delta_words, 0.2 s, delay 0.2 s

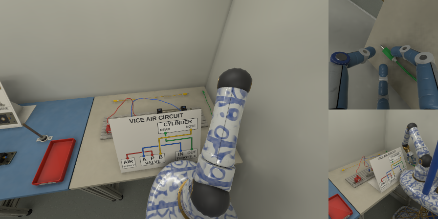R 357 698 322, 5 74 -68, -6 68 73, 32, tips 0 -24 146, 21 12 146, -21 12 146. Base. Head -8 50. Camera 735, 0 77 64, 100 0 0

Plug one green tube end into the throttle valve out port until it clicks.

R right 1 down 15 near 6 tipaway 0 open 1t500500500i500500500m500500500 B500500500 E500500
